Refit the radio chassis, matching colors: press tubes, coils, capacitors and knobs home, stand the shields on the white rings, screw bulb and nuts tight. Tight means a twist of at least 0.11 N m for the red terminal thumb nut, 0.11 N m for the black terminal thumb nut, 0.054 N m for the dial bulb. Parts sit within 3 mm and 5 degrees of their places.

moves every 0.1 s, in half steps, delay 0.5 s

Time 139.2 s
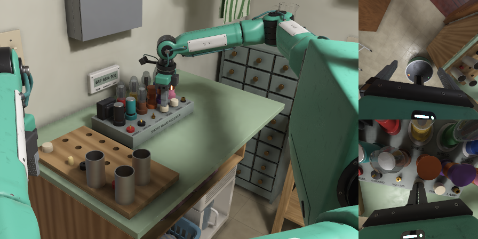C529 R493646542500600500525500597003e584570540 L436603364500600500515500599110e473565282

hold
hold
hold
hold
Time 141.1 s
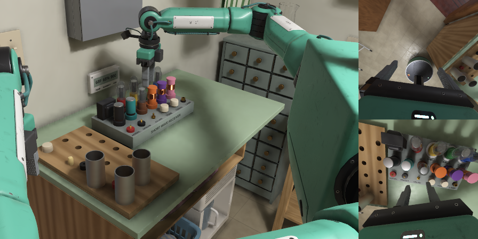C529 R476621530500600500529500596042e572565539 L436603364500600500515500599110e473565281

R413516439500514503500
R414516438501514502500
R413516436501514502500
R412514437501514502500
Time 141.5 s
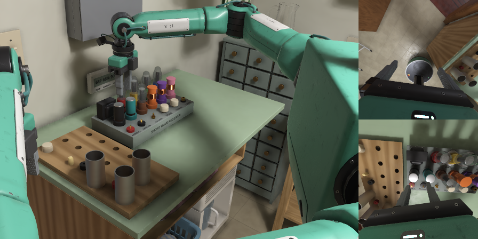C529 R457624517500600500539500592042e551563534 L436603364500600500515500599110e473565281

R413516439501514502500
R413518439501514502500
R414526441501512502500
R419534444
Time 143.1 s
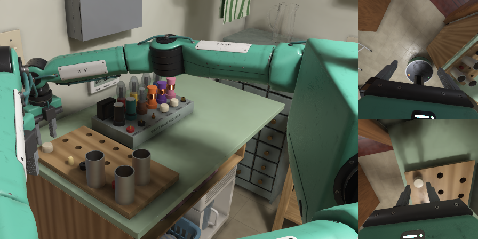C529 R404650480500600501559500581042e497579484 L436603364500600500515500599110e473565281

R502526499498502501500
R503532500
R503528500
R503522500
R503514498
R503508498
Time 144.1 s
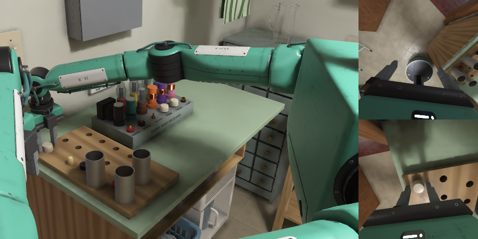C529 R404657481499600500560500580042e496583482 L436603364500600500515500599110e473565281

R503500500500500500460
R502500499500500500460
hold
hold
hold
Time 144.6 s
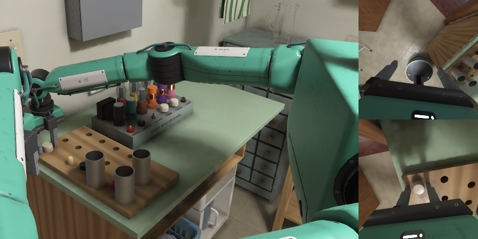C529 R404658481499600500560500580042e496584482 L436603364500600500515500599110e473565281

hold
hold
R504476499
R506450501
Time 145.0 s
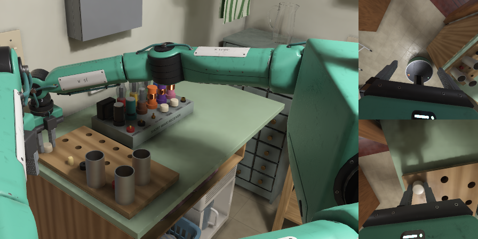C529 R404658480499600500560500580030e496584481 L436603364500600500515500599110e473565281

R513424507
R528412516e522442554
R555422530
R579442544
R593462556
R597474558
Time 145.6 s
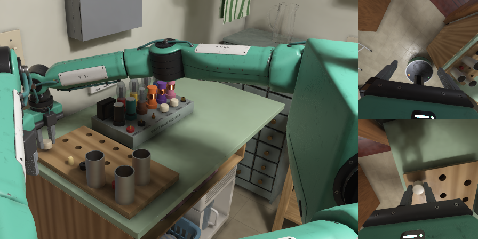C529 R404653481499600500560500580030e497581484 L436603364500600500515500599110e473565281

R599482557
R599484557
R600484558
R600484558
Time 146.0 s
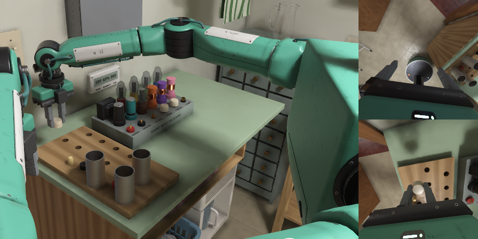C529 R415637487499600501560500580030e507569502 L436603364500600500515500599110e473565281

R599484557
R599484557
R596484556
R597486558
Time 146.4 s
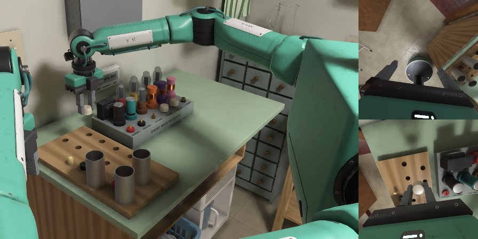C529 R435632500499600501560500580030e526566520 L436603364500600500515500599110e473565281

R599494557e594496525
R595508555e593504520
R576534544e570510511
R554560529e543514506
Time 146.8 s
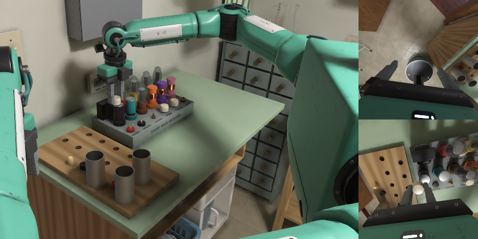C529 R456629512499600500560500580030e548565532 L436603364500600500515500599110e473565281

R527566514
R511562504
R502546499
R502530499
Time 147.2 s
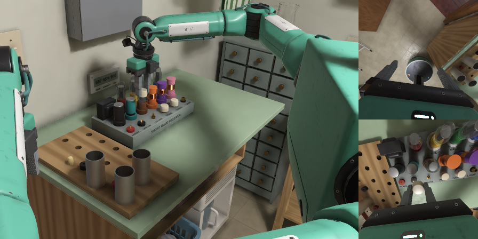C529 R477627525499600500560501580030e570565538 L436602364500600500515500599110e473565281

R502514499
R502504499500498500500
hold
R502500499500500500500
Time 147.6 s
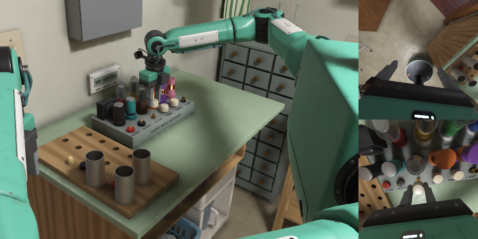C529 R484640529499600500560500580030e575568539 L436603364500600500515500599110e473565281

hold
R503506498
R502512496
R500516497
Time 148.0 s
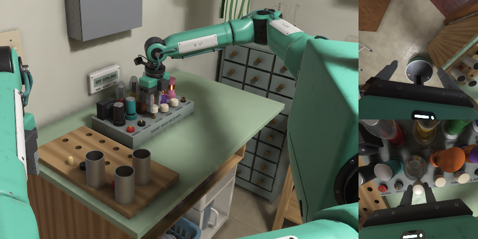C529 R484645530499600500559500581030e575569539 L436603364500600500515500599110e473565281

R502514499
R502508499
hold
hold
hold
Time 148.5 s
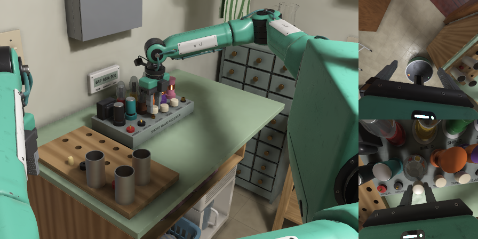C529 R484646529500600500559500581030e574569539 L436603364500600500515500599110e473565281

hold
hold
R500498497
hold
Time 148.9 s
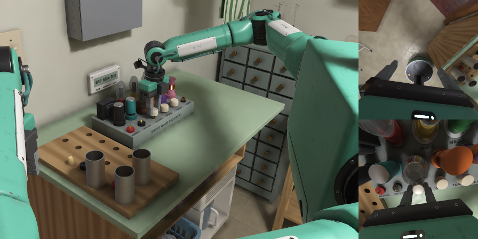C529 R484648530500600500559500581030e574569539 L436603364500600500515500599110e473565281

hold
hold
R500506497
R500514497
R500520497
R500520497
R500522497
R500530497
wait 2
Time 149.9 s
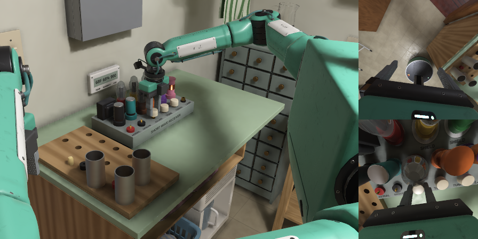C529 R484649530500600500559500581030e573570539 L436602364500600500515500599110e473565281

R502514496
R502502496497500500510
R502500496
hold
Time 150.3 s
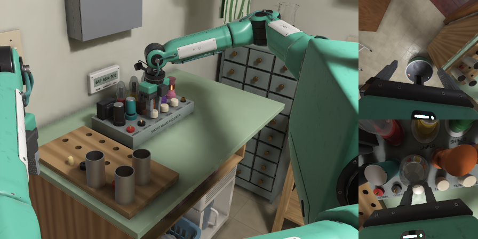C529 R484650530499600501559500580030e573570539 L436602364500600500515500599110e473565282

hold
hold
hold
hold
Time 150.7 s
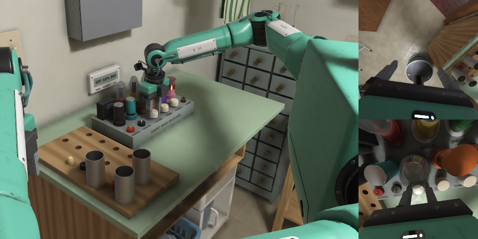C529 R484650529500600500559500580040e573570539 L436603364500600500515500599110e473566281

hold
hold
hold
hold
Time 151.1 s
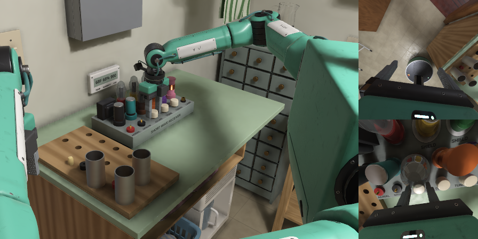C529 R484650529499600500559501580040e573570539 L436602364500600500515500599110e473565281

hold
R503476498
R503452490
R500438462
R497436436502498499500
R496450421500488497500
R497470423498476497500e473488496
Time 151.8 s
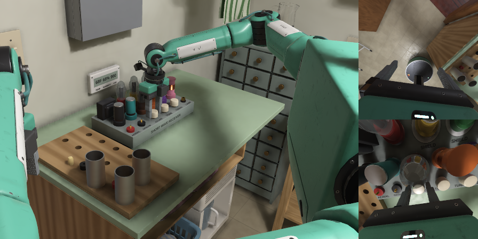C529 R484650529500600500559501580040e574570539 L436603364500600500515500599110e473565281

R498482427496468495500e467486493
R499488432498464494521
R500492433498462494500
R499490434497460493500
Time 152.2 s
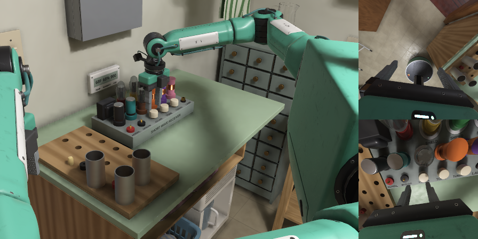C529 R484637522500600500559500581040e574568539 L436602364500600500515500599110e473565281

R499492434497462493500
R499492434498462494500
R500492436499462493500
R500492436499462493500
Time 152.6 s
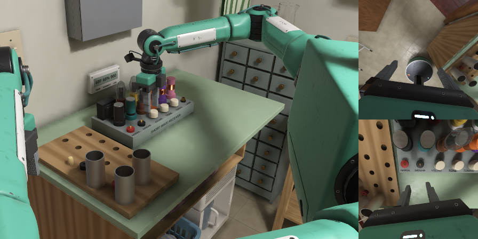C529 R483632506503600499540500592050e568566538 L436603364500600500515500599110e473565281

R499492434499462493500
R500492436501462494500e444488478
R500492436502462493500e443486477
R498490437502462493500e444486475
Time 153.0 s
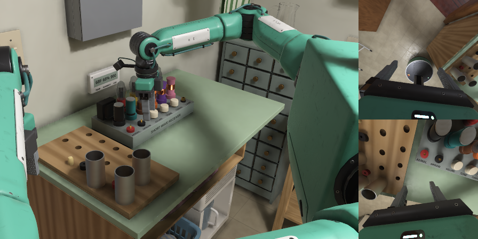C529 R482630492509600499512500599061e559565536 L436603364500600500515500599110e473565281

R498492437501462494500
R497494436501464494500
R498498427502472496500
R499504422503482498500
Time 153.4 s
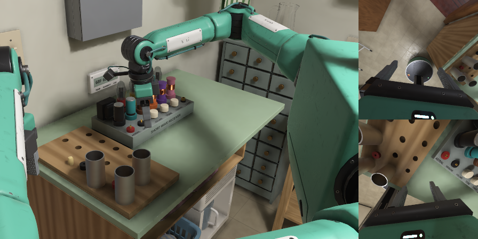C529 R482628478514599503483500598061e548564532 L436603364500600500515500599110e473565281

R499516432502492499500
R497528451
R500530474
R502526493
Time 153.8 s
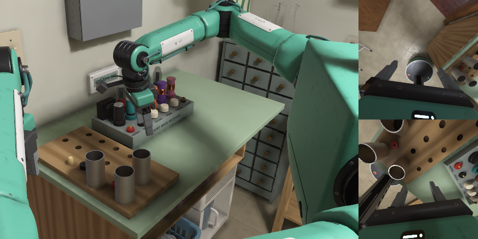C529 R481626465517598509456500590061e536561526 L436603364500600500515500599110e473565281

hold
hold
R502500499
R502502499
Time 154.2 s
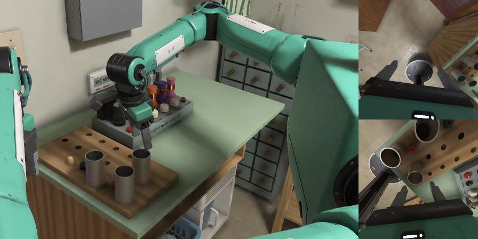C529 R480629450517598512448499586061e525563519 L436603364500600500515500599110e473565281

hold
hold
hold
R501502502
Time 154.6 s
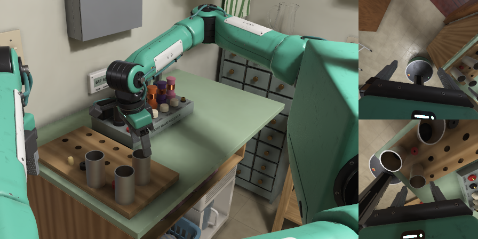C529 R480633449517598511449499586061e524564518 L436603364500600500515500599110e473565281

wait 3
R503518498
R505534496e496512498
R505542496e493512495
R502538499
R502530499
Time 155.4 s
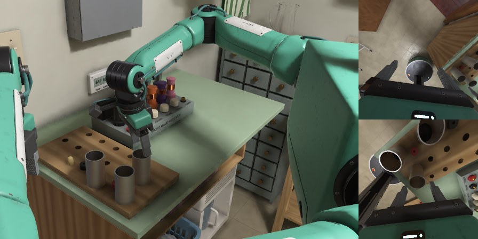C529 R480633450517598511449499586061e524564518 L436603364500600500515500599110e473565281

R503520500
R503512500
hold
hold
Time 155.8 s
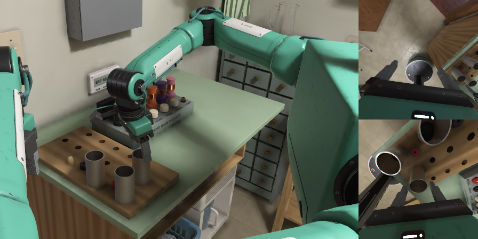C529 R481639449517598511449499586061e523566518 L436603364500600500515500599110e473566281

hold
R502500499498500501484
hold
hold
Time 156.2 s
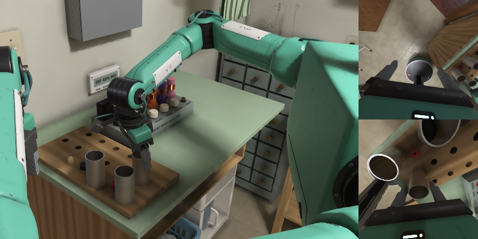C529 R481643449517598511449499586061e523568518 L436602364500600500515500599110e473566281

hold
hold
hold
hold
R503502500500500500495
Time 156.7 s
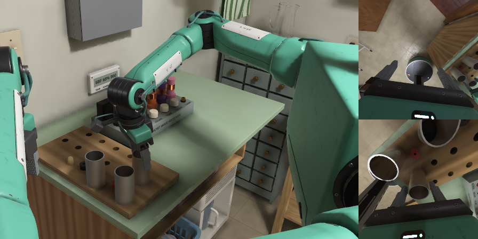C529 R480643449517598511449500586061e523568518 L436603364500600500515500599110e473566282

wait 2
R502478499
R502450503
R503428520
R504420543
R505428570502496499500
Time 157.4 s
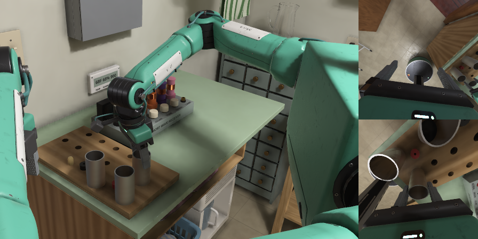C529 R480643449517598510449500586050e523569518 L436603364500600500515500599110e473566282

R507444592502492499500
R506460603500482500500e572484539
R505468609500470500500e573490537
R505472609502466499500e569494532
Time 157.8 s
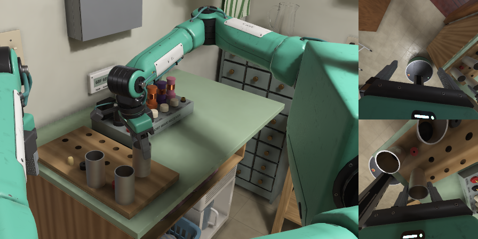C529 R480634451517598510449500586050e526565520 L436603364500600500515500599110e473566282

R506472610502466499500
R505474609500464500500
R505474609501464502500
R505472606503466500500
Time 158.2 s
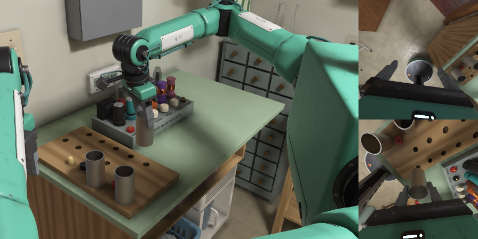C529 R481621470516598511443500582050e539560528 L436603364500600500515500599110e473566282

R505472606502466499500
R504472607500464500500
R503472610501464502500e542496508
R505472609503464500500
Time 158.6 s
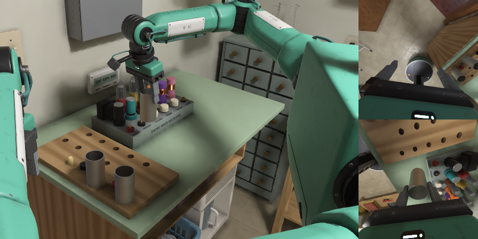C529 R482615494513598515423501564050e554560534 L436603364500600500515500599110e473566281

R505472606503464500500
R505472609500466500500
R504472607500466500500
R504472607501464502500
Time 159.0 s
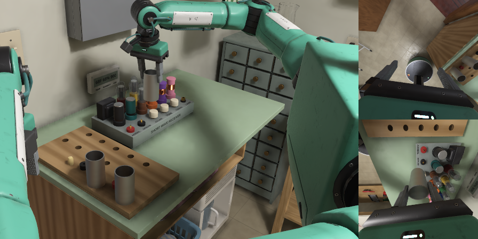C529 R482609518509598518409500542050e566562537 L436603364500600500515500599110e473566282

R505472606503464500500
R505476606503468500500
R504480607503474500500
R503496600502486499500e479490496
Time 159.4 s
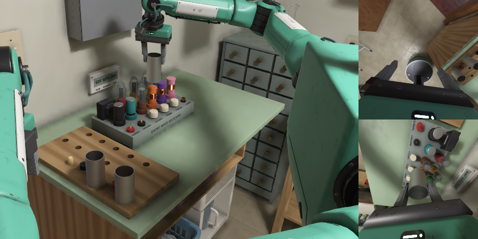C529 R483602542504598519401500517050e573562539 L436603364500600500515500599110e473566282

R502516586e478488495
R502536554501498502500e484502500
R503546526e496508501
R502540506e503508500
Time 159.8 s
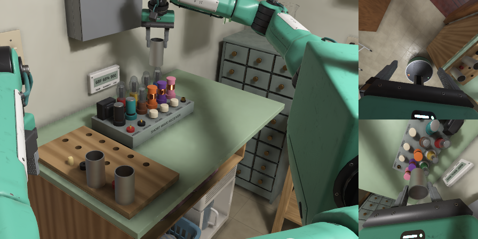C529 R484597565498598520400500492050e575562539 L436603364500600500515500599110e473566282

R500526497
R499514496
hold
hold
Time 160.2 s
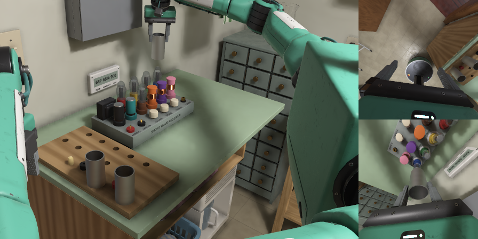C529 R484600584497598519401500485050e571561538 L436603364500600500515500599110e473566282

hold
hold
hold
R502498496
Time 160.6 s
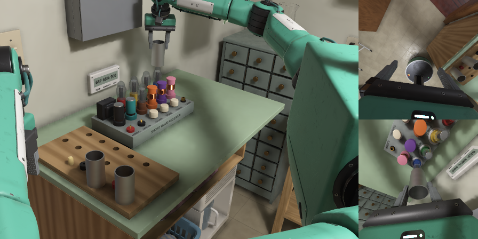C529 R484606585497598520401500485050e572562538 L436602364500600500515500599110e473566282

hold
R502498496
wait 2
R504516499
R504534499
R504550499
R502560499
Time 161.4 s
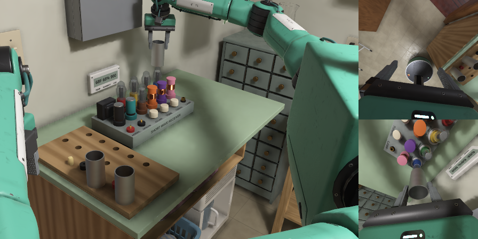C529 R484606585497598520401500485050e572562538 L436603364500600500515500599110e473566282

R503564498
R503562498
R503554498
R502542496500500500500
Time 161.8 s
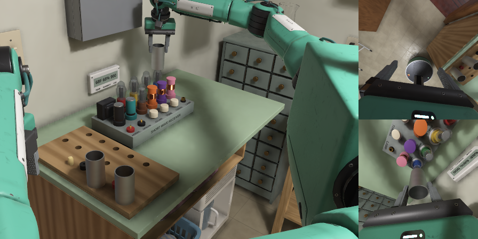C529 R484611585497598520401500485050e572563539 L436603364500600500515500599110e473566282

R502530496
R500520497
R502512499
hold
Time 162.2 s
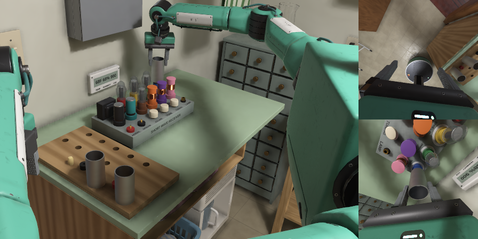C529 R485624585497598520401500485050e573566539 L436603364500600500515500599110e473566282

hold
hold
R503504498
R503510498
